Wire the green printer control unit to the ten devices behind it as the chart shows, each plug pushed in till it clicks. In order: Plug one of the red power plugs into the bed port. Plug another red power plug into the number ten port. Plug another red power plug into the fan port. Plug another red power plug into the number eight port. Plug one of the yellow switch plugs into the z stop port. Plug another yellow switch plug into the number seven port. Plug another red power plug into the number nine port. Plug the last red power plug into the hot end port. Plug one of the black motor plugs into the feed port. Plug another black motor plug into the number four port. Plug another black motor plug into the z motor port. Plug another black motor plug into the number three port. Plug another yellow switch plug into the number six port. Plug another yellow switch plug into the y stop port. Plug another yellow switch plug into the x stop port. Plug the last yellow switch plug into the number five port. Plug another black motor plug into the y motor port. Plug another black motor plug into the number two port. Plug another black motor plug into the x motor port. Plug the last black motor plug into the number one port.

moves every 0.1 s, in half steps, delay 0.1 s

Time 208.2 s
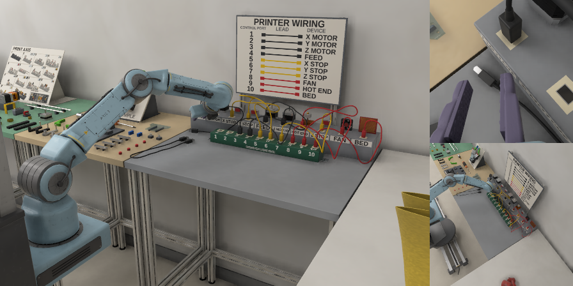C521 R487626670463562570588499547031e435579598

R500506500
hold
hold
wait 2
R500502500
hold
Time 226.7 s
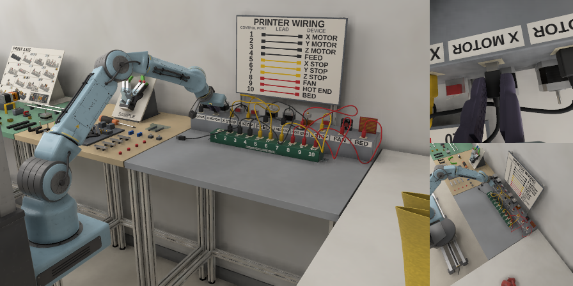C521 R500618672536573559414500552014e420562594

R500522500
R500524500
R500526500
hold
hold
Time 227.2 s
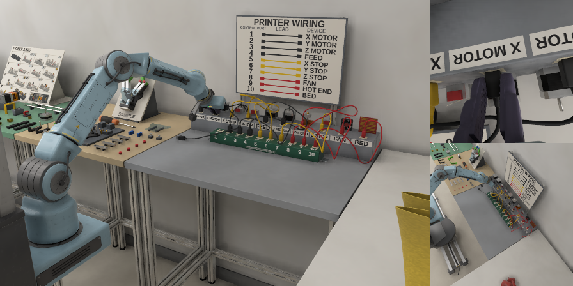C521 R500620672536572559414500552014e421562594

R500512500
R500506500
R500502500
R500498500
R500496500
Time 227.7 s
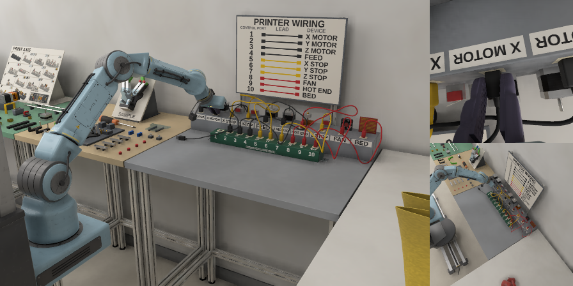C521 R500620672535573558415500552014e421562594

hold
hold
R500504500
R498510499500500500511
R500506500
R500498500
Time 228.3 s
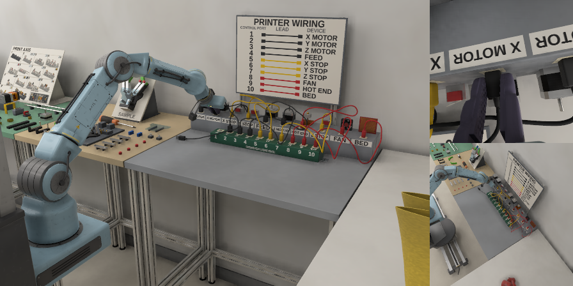C521 R500621672535573558414500552020e421563594

R498490499
R496492499
R493490496
R491480489
R489462484
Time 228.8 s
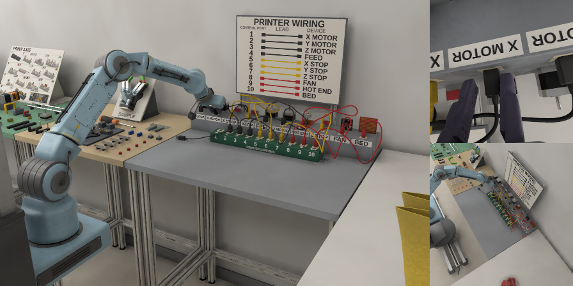C521 R499619671535573558415500552025e419560593

R487450481
R487446481
R489450482503504505500
R482460473508512521500
R470470458514520540506
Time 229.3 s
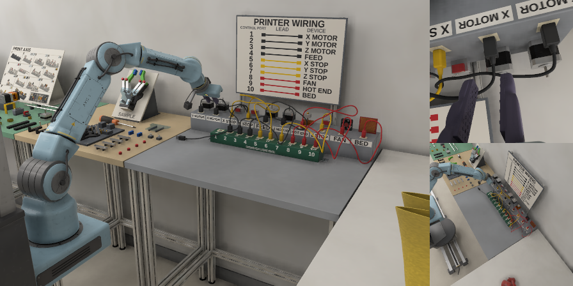C521 R495606666534574559416496554025e415553587

R454484441518532561500
R443496429519542578500
R438506420515546587500
R438516425509544587500e493476464
R445536436503544587500e503492484
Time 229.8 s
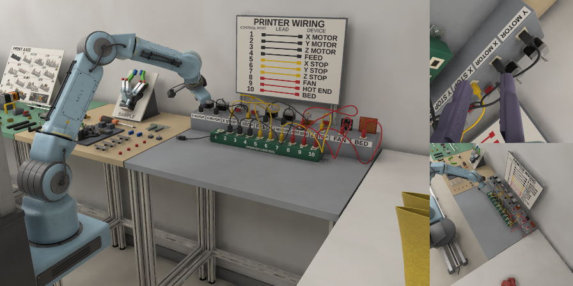C521 R483604650509577563452448571031e412545576

R454558449495546591500
R470570471489544591500
R480574489483542589500
R491572508475540589500
R501562521470538585500
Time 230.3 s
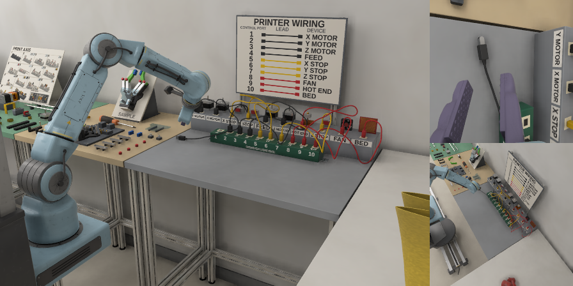C521 R472620640469571563541450576031e422552581

R511542535469532574500
R517522539472526560500
R515508530482516536500
R511504523492508518500
hold
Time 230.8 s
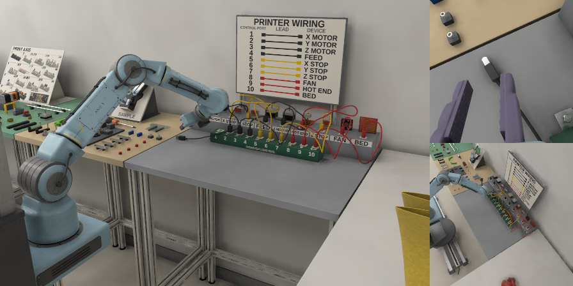C521 R475627648447563557573499568031e434567589

hold
R500498500
hold
R499502502
R493506502
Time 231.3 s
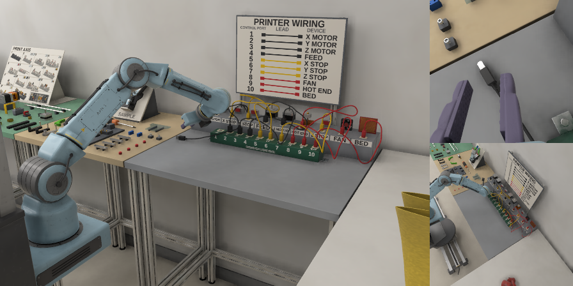C521 R476627649447562558573500568031e434567589

R485514506
R476524509500502500500
R472536510
R479540508500502500500
R491538503
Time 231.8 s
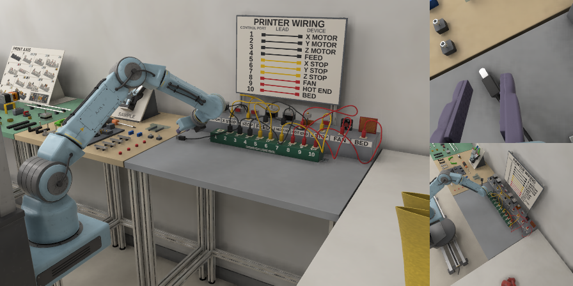C521 R470635651447562558574500567031e431568592

R496530501
R497520501500500500489
R496510499
R496502494500500500485
R494498494
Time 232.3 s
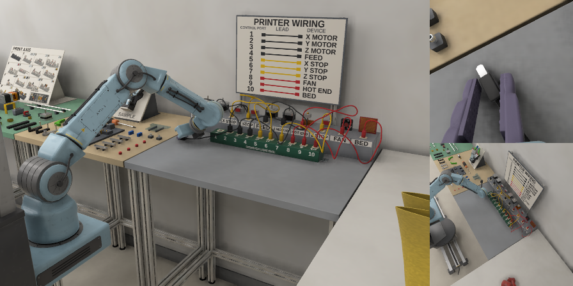C521 R469639651447562558574500567016e431569593

R494500494
hold
hold
hold
R500500500500500500492
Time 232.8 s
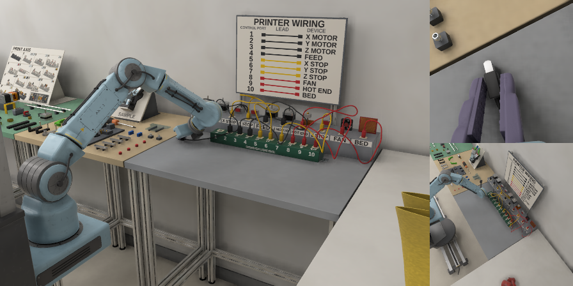C521 R468639650447562558574500567016e431568593

R500500500500500500492
R500500500500500500493
R500500500500500500494
R500500500500500500494
hold
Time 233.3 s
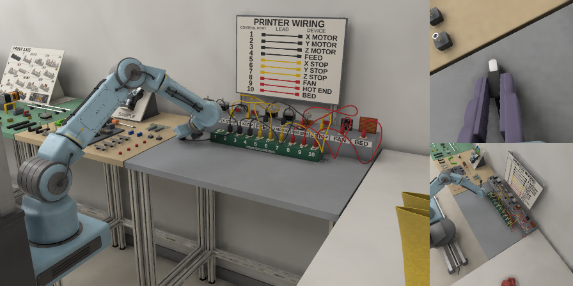C521 R468639650447562558574500567011e431568593

hold
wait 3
R500488500
R500472500
R502454501497500495500e480480496
R506440502492500487500
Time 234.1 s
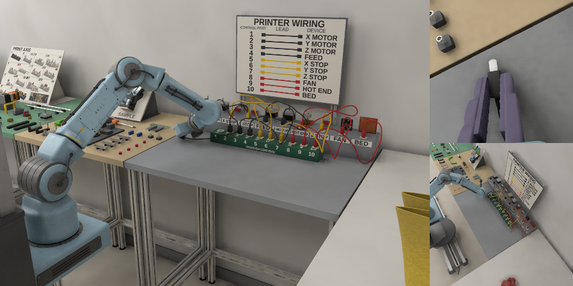C521 R468636650447562558574500567011e430567592

R519438500478498465500
R537440497463494441500
R558444498452492429500
R577444498447492424500
R589452498443490424500
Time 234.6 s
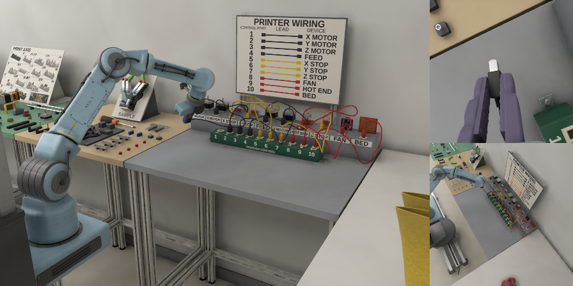C521 R476620649475589537570490571011e418561594

R593462499438488427500
R591484498433488427500
R583502498434490432500
R566520499444492446500
R547538499461494464500
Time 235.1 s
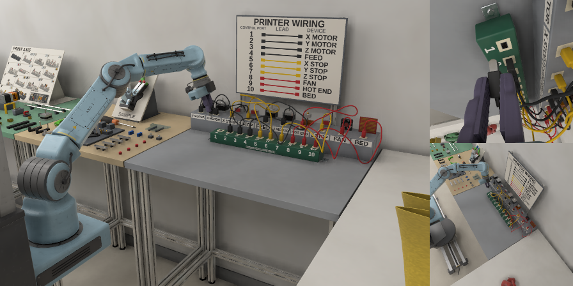C521 R501613649542588479554495584011e417581610

R526546498479496480500e489552532
R508546501492500493500e487530519
R501536498e492514510
R500524500e495506503
R500510500e497504501
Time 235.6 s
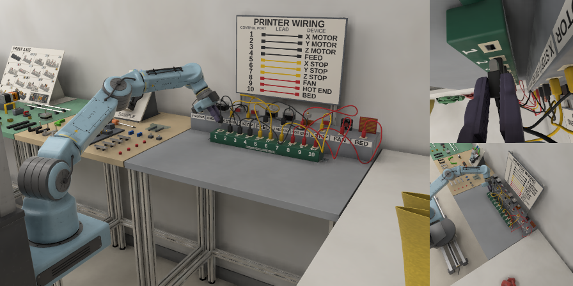C521 R506623648553578467552500585011e415589615

hold
hold
hold
R501506498502500501500
R499512496
R499510496503500499500
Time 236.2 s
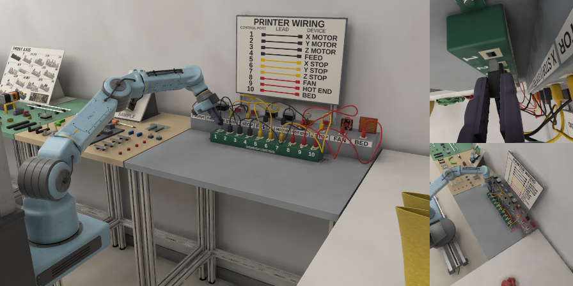C521 R506625648553579468552499585011e414589615

R501508498
R500508500
R500512500
R500514500
R500518500
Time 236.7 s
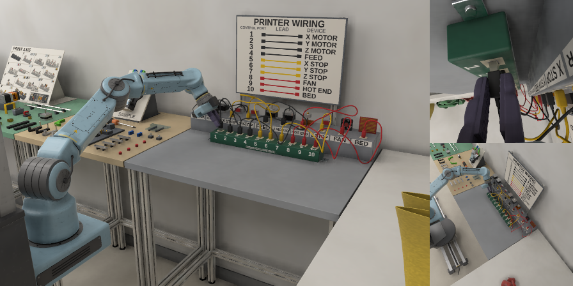C521 R506627647554578469552498585011e413589616

R500522500
R500522500
R500524500
R500526500
hold
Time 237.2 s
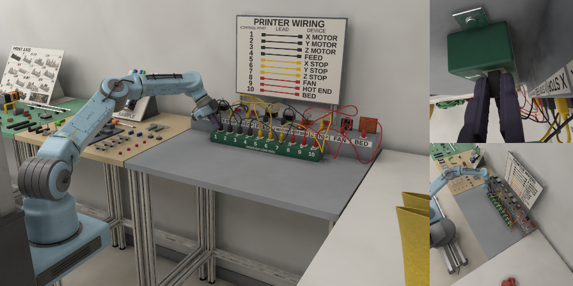C521 R506629648554578469552498585011e412590617

hold
R500514500
R500508500
R500502500
R500500500
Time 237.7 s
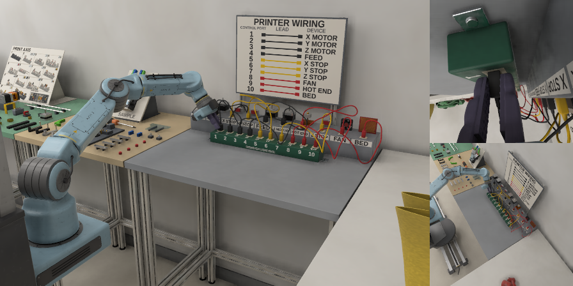C521 R506629648554578469552498585011e412590616

R500498500
hold
hold
R500506500
R500512500500500500511
R500508500
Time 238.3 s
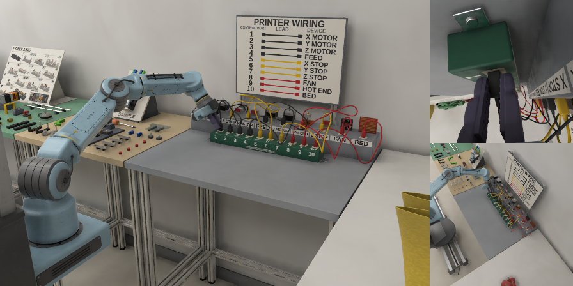C521 R506629648554578469552498585012e413590616

R501498498
R500492500
R499492502
R496486507
R488474511
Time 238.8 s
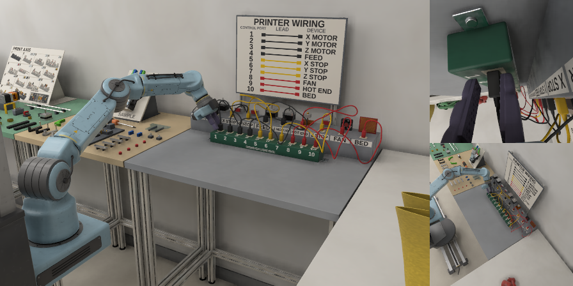C521 R506628648553579469552499585022e413589616

R484458511
R480446510500500500517
R482444503499496502500
R483450494501492504500
R480460477500482506500
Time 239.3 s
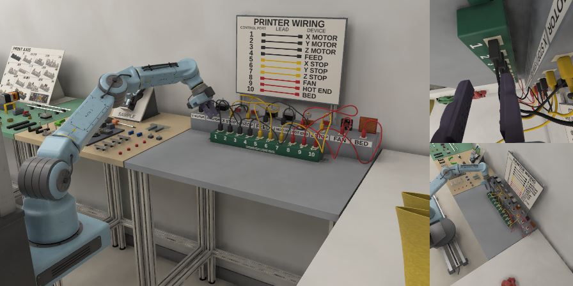C521 R501616650553579470550499586036e412585615

R475472460499470508500
R473478449499464510500
R479484436499460510500
R483488423499454508500e457406431
R486490413501450509500e466412425
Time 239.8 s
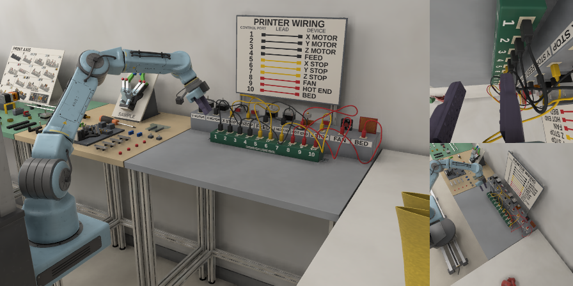C521 R495610634554584489517502599039e397559601

R500492399500446506500e488412408
R513494384499442504500e516410381
R520496389499444502500e536422373
R524498415500452500500e541448396
R528500434501458498500e539468420
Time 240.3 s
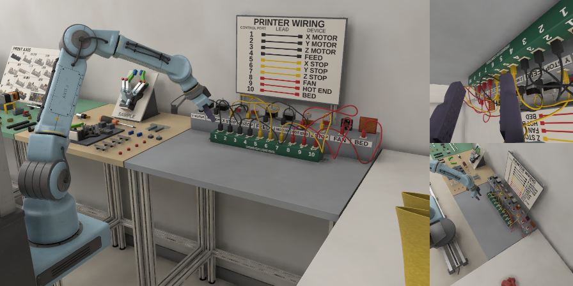C521 R498609608550585515467503594039e401539572

R530500436501458498500e537478432
R534498448501460496500e538490447
R542500461503460492500e543498459
R547500467503460492500e549504461
R547500467503462491500e553506461
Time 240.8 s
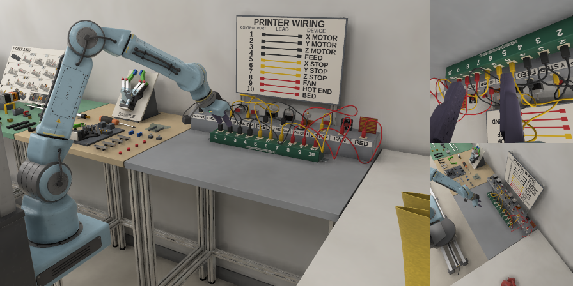C521 R508609595545582535435504576039e413536558

R551500468504458489500
R554500471504454487500
R554500471505454485500
R544500475508460484500
R534500480507468485500
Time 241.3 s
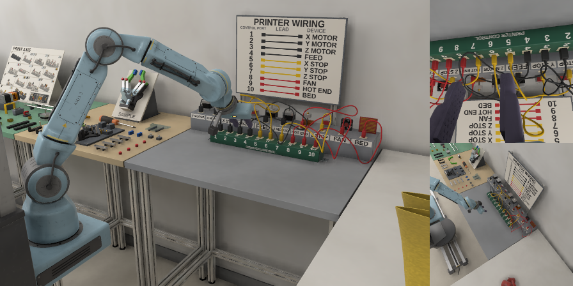C521 R521609587538575554412512545039e428540547

R520500490505480491500
hold
hold
hold
hold
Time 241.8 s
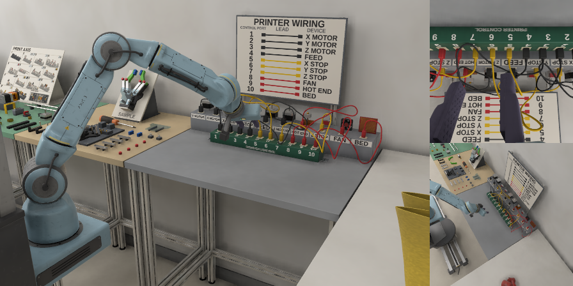C521 R524609586536572559408515537039e432542545

hold
hold
hold
hold
hold
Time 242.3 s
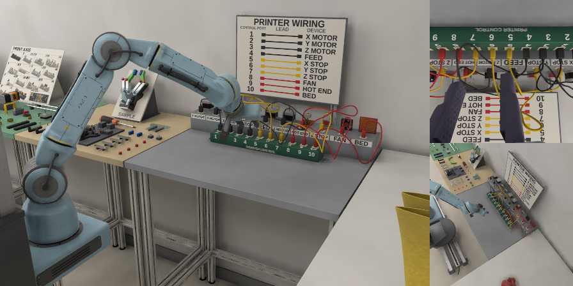C521 R524609586536572559408515537039e432542545

done
